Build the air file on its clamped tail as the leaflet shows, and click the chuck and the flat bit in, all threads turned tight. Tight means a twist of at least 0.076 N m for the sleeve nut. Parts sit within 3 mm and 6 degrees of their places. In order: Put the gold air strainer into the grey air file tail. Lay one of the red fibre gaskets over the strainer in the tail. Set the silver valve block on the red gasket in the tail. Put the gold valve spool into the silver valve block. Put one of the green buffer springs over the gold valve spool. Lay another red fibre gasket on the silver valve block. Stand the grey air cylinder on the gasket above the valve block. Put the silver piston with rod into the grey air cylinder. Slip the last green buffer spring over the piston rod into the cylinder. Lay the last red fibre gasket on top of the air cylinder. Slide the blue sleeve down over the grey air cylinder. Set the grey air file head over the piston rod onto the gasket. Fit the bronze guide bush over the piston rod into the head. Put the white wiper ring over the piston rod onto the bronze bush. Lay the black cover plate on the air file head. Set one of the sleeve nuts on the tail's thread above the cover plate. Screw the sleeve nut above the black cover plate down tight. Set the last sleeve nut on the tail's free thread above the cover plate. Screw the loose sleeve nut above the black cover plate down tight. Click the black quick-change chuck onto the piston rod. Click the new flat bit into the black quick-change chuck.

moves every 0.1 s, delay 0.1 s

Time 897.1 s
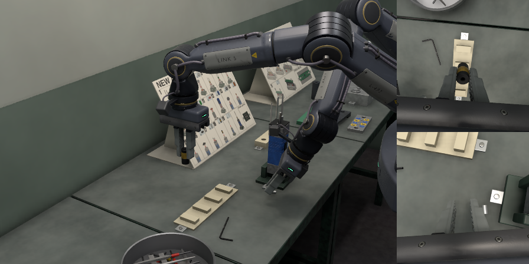C525 R545670536448584515529500596022e603556562 L487630508500600500417501555018e560555484

R526494513503502513500
R509504511502501509500
R501505507
R500501502
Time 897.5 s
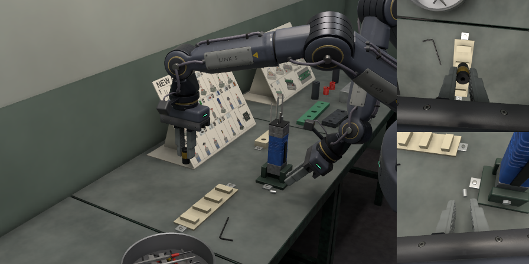C525 R556667541433571521530501595022e610552552 L487630508500600500417500555018e560555484

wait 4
R501500501
hold
hold
hold
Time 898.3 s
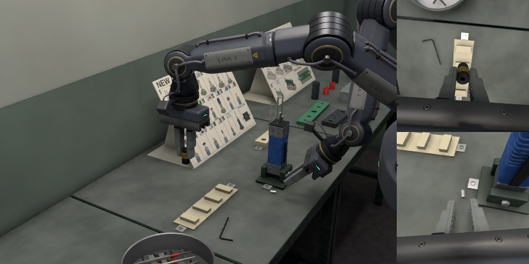C525 R556668542433571521531500595022e610553551 L487630508500600500417500555018e560555484

R495506503
R488514505500499500500
R483518505
R483517505
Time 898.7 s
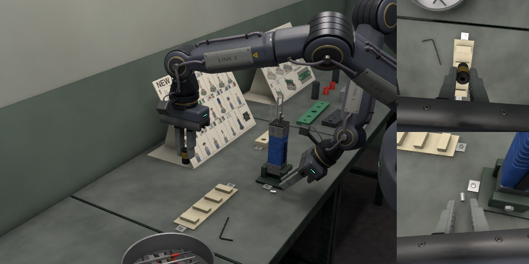C525 R552672543433571521530500595022e607556552 L487630508500600500417500555018e560555484

R487513505
R492509503
hold
hold
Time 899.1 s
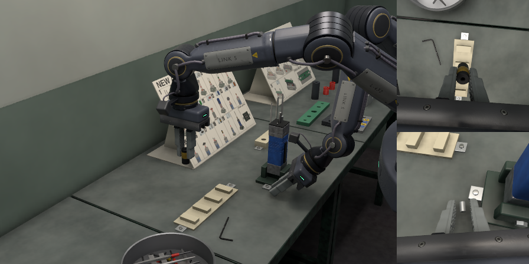C525 R547678544433571521530500595022e603562552 L487630508500600500417500555018e560555484

R501500501500500501478
hold
hold
hold
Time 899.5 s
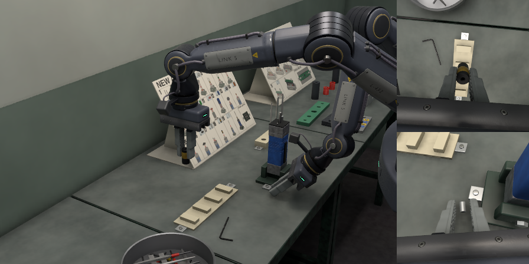C525 R547678544432570521530500595021e603562552 L487630508500600500417500555018e560555484

R500500500
R500500499
hold
hold
R501485500
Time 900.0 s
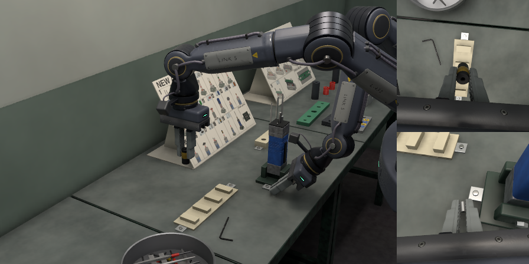C525 R547678545432570521530500595009e603562552 L487630508500600500417500555018e560555484

R502470500499499499500e512474509
R507459501499495496500e518462518
R512454502499491493500e523455528
R516452503498489490500e528454535
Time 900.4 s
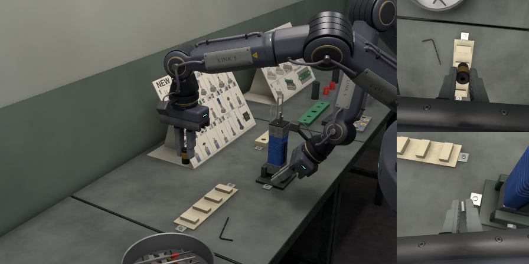C525 R548667544433572518526500596009e608552556 L487630507500600500417500555018e560555484

R517452504498487489500
R517452503499486489500e526465550
R518452503500486489500e521474559
R517455504501487489500e516484560
